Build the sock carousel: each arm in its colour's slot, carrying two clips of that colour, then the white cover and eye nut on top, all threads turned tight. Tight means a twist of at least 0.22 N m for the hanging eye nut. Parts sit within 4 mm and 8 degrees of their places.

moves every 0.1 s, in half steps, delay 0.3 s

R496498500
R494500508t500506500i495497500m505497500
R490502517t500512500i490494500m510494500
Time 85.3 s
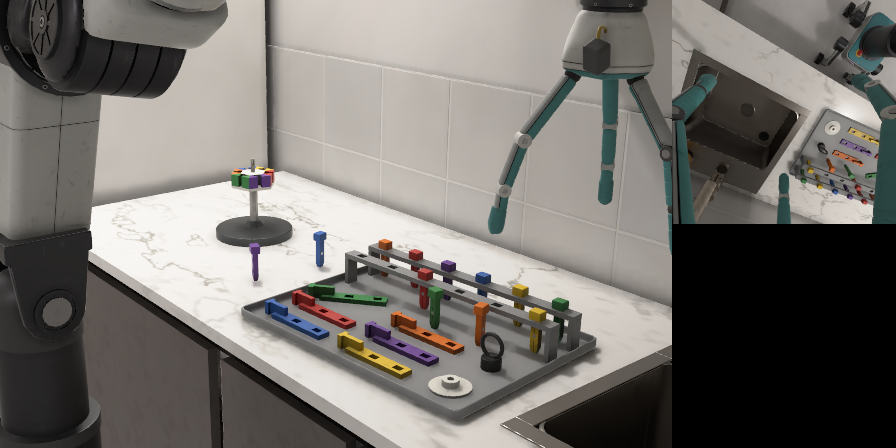C517 R571567472500600500439500579175t500404700i583548700m417548700e521466403

R490504522t500512500i490494500m510494500
Rt500511500i491495500m509495500
Rt500511500i490495500m510495500
Rt500511500i491495500m509495500
Rt500511500i491495500m509495500
Rt500511500i491494500m509494500
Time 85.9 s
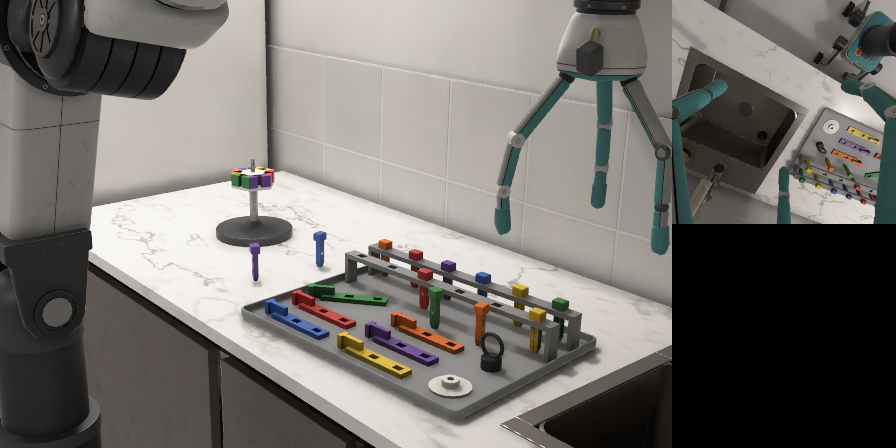C517 R570568475500600500439500579148t500420700i570540700m430540700e522465405

Rt500511500i491494500m509494500
Rt500511500i490494500m510494500
R495494502t500511500i490495500m510495500
Rt500511500i490495500m510495500
Rt500512500i490494500m510494500
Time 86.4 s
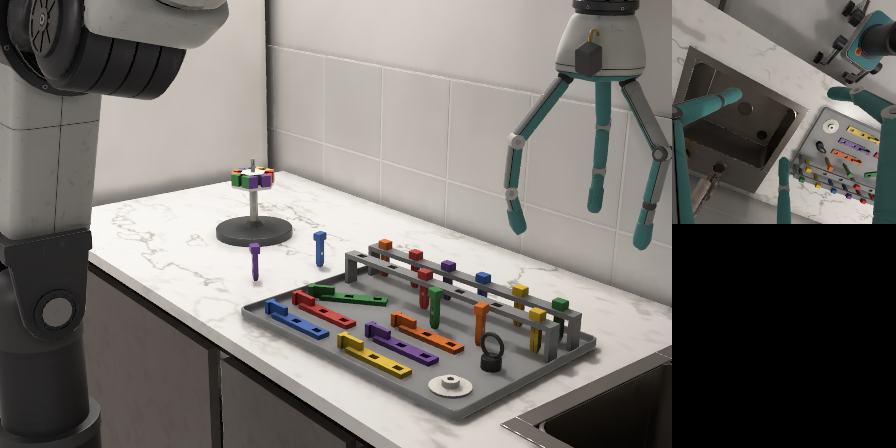C517 R570568475500600500439500579112t500439700i554531700m446531700e522466405

Rt500512500i490494500m510494500
R496496500t500512500i490494500m510494500
Rt500512500i489494500m511494500
Rt500512500i489494500m511494500
Rt500513500i489494500m511494500
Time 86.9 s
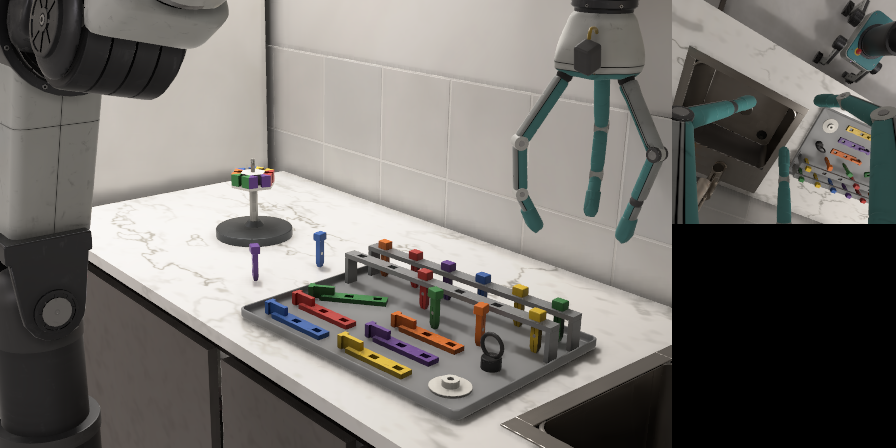C517 R569567475500600500439500579074t500458700i538522700m462522700e522465405

Rt500512500i489494500m511494500
Rt500506500i490494500m510494500
Rt500504500i495497500m505497500
Rt500504499i497498499m503498499
Rt500501500i499499500m501499500 B500502500
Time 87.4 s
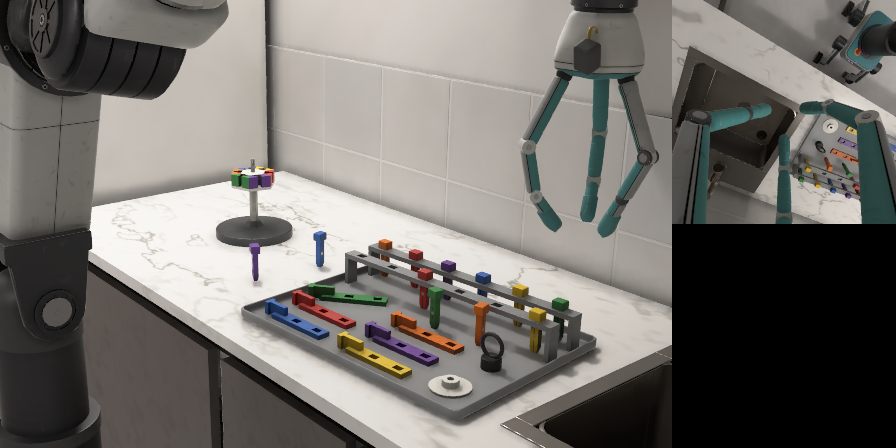C517 R569567475500600500439500579035t500479700i521513700m479513700e522465405

B501508500
B501518500
B502528500
B502537501
B503544501
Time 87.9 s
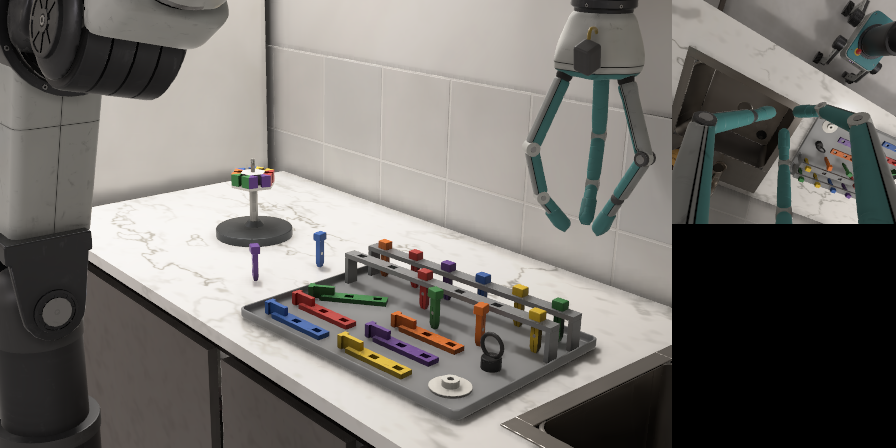C517 R569568475500600500439499579026t500481700i517510700m483510700e520465408

B503551501
B503557501
B504562501
B504566501
B504570501
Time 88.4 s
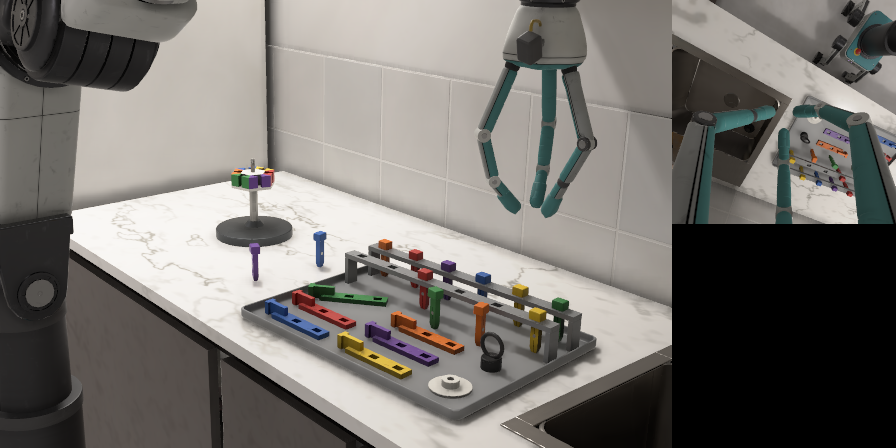C517 R556567494500600500438500579026t500481700i517510700m483510700e507464428

B504573501
B505574501
B505574501
B504573501
B504571501
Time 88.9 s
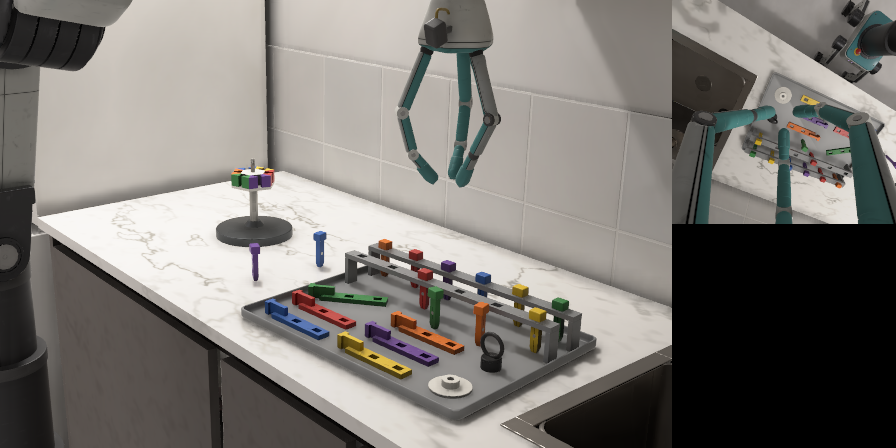C517 R536567524500600500438500579026t500481700i517510700m483510700e487465458

B504568501
B504563501
B504558501
B503551501
B503544501
